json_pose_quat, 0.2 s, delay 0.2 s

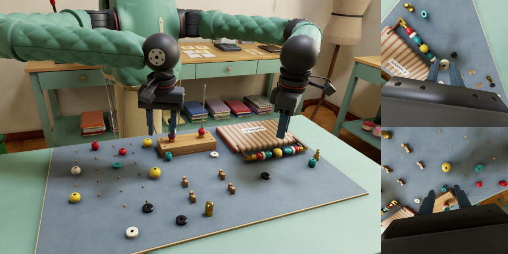R 800 -191 136, -1 0 -100, -48 -88 0, 47. L 932 107 143, 0 1 -100, 59 -81 0, 25. Camera 1409 -410 500, -79 39 -48, 43 90 4
{"right": {"position": [0.800, -0.191, 0.136], "rotation": [0.000, 0.969, -0.247, -0.004], "gripper": 0.047}, "left": {"position": [0.932, 0.107, 0.143], "rotation": [0.002, -0.951, -0.308, -0.003], "gripper": 0.025}}

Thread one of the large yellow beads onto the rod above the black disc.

{"right": {"position": [0.821, -0.216, 0.089], "rotation": [0.001, 0.969, -0.247, -0.001]}, "left": {"position": [0.861, 0.055, 0.194], "rotation": [0.001, -0.939, -0.344, 0.000], "gripper": 0.021}}
